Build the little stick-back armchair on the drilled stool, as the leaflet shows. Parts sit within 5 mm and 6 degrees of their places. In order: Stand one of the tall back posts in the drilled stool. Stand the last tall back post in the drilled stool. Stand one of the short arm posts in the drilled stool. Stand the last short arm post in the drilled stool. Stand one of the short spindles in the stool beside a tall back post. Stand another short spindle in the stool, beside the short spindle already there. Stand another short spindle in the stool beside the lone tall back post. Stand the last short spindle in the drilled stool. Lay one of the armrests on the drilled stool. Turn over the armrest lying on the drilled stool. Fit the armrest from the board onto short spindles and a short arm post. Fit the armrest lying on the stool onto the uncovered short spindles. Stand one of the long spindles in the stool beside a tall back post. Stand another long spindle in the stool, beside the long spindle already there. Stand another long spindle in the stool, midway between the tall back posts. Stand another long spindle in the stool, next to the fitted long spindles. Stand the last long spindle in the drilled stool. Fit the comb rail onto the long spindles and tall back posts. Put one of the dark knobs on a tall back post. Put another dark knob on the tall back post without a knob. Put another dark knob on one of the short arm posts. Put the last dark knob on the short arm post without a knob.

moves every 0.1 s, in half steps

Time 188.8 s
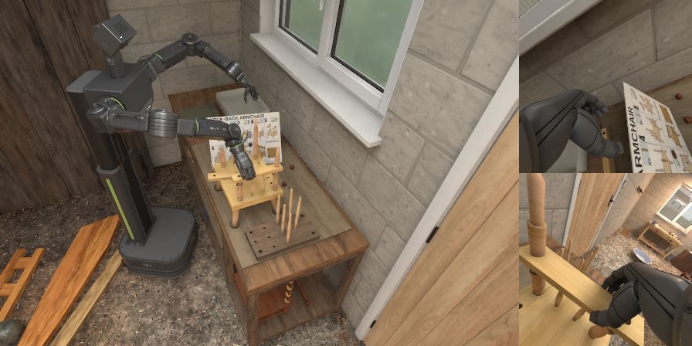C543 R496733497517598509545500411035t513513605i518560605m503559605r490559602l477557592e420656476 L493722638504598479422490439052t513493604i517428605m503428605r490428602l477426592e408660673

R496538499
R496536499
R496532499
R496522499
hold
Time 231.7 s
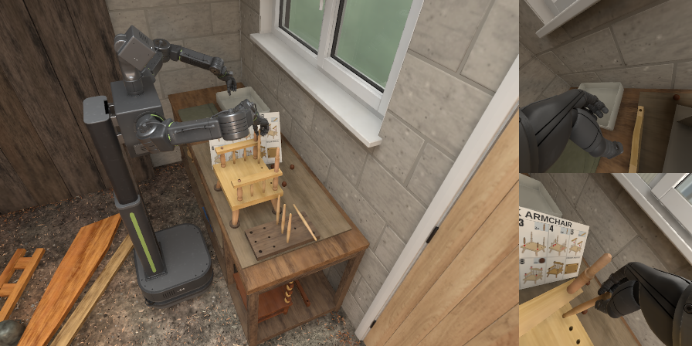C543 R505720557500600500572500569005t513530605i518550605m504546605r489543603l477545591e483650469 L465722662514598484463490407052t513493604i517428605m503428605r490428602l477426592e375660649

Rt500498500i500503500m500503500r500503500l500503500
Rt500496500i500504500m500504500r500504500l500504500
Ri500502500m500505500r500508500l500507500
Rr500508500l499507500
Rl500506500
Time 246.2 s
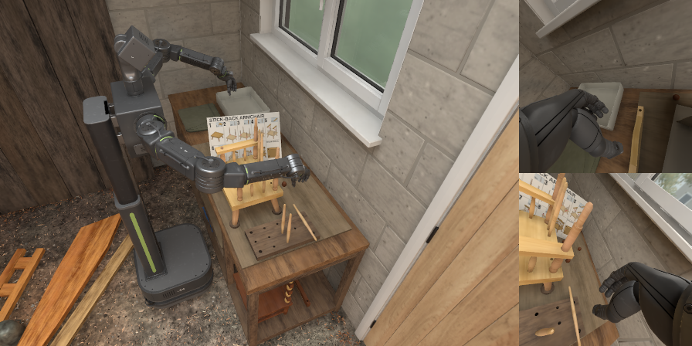C543 R543724474501600503545497589022t513522605i518557605m504557606r489557602l477559592e467669427 L465722662514598484463490407052t513493604i517428605m503428605r490428602l477426592e375660649

R475560387
R477566396502500501500
R482576425
R489584455
R493584481
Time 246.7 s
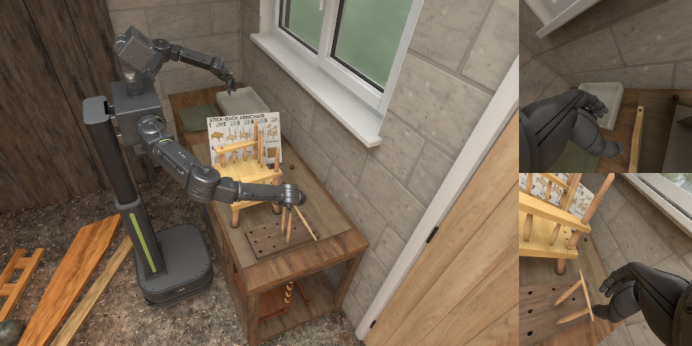C543 R540740457501600504545496589022t513522605i518557605m504557606r489557602l477559592e462674421 L465722661514598484463490407052t513493604i517428605m503428605r490428602l477426592e375660649

R497574495
R496564499
R497552501
R496534501
R497516501
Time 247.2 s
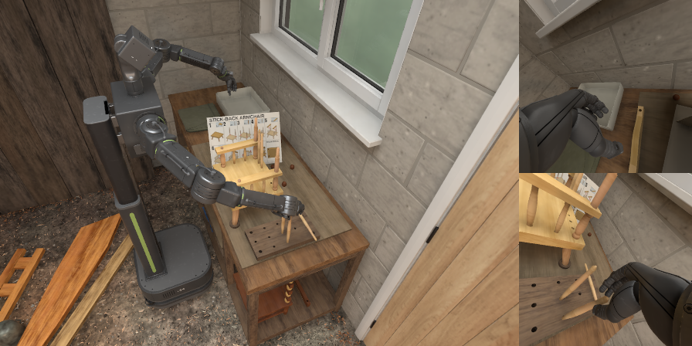C543 R540752456501600504545496589022t513522605i518557605m504557606r489557602l477559592e464679424 L465722662514598484463490407052t513493604i517428605m503428605r490428602l477426592e375660649

R497504501
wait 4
R497498501
hold
hold
R498500499
R501500498
hold
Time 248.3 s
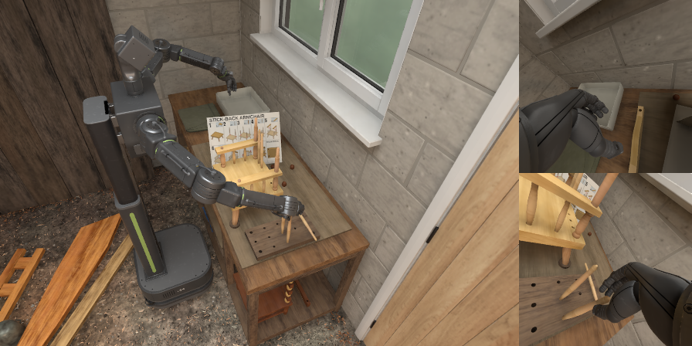C543 R540753457501600504545496589022t513522605i518557605m504557606r489557602l477559592e464679425 L465722662514598484463490407052t513493604i517428605m503428605r490428602l477426592e375660649

hold
hold
Rt500505500i499497500m500496500r500498500l500497500
Rt500507500i499494500m500494500r500495500l500495500
Rt500507500i500494500
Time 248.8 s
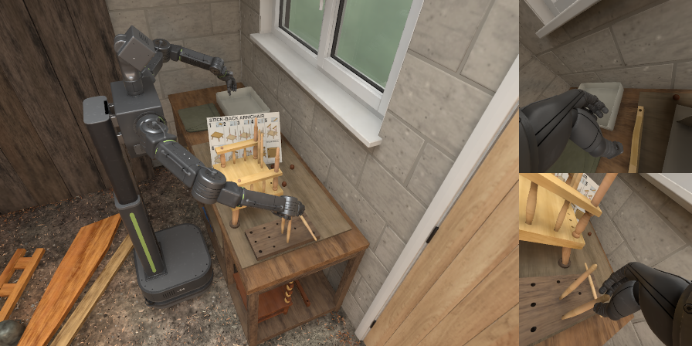C543 R540753456501600504545496589013t513527605i517553606m504552606r489554602l477556592e465679425 L465722662514598484463490407052t513493604i517428605m503428605r490428602l477426592e375660649

Rt500506500i500494500m500494500r500495500l500495500
Rt500506500i500494500m500494500r500495500l500495500
R498498499t500506500i500494500m500494500r500495500l500495500
Rt500501499i500499499m500494499r500495500l500495500
Rt500506498i500496499m500499499r500492500l500492500
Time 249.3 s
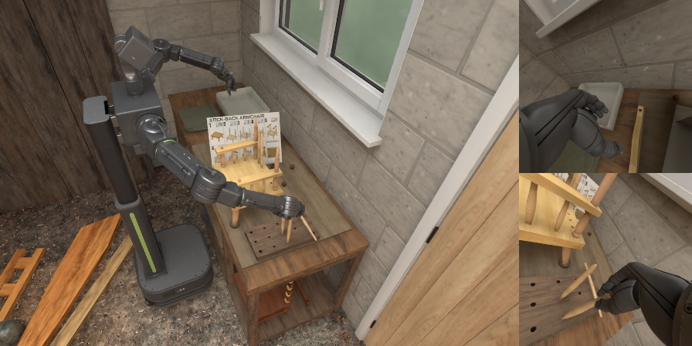C543 R540753456501600504545496589004t513530605i518548606m504545606r489547602l477548592e465679425 L465722662514598484463490407052t513493604i517428605m503428605r490428602l477426592e375660649

Rt501508497i500496498
hold
Rm500499499
Rt501506498m500498499
hold
hold
